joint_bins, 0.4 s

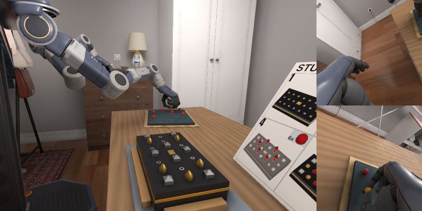R joints 3 55 -42 51 -4 -88 77, 670 -169 27, 0 0 -100, 65 -76 0, 3, tips 18 32 106, 18 58 108, 7 44 70, -10 40 62, -21 39 56. L joints -59 59 65 135 -45 -108 -47, 402 175 194, 0 -1 -100, -100 0 0, 96, tips 15 12 123, 21 -106 124, 4 -106 125, -13 -107 122, -28 -104 102. Torso joints 453. Base. Camera 108 -942 248, 51 83 -21, 85 -52 0

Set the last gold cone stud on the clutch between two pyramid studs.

167 102 126 195 121 102 105 4 128 128 128 128 129 128 128 128 127 128 129 128 128 128 127 128 128 128 128 128 128 128 255 128 128 128 128 128 128 128 128 128 128 128 128 128 128 128 128 128 128 128
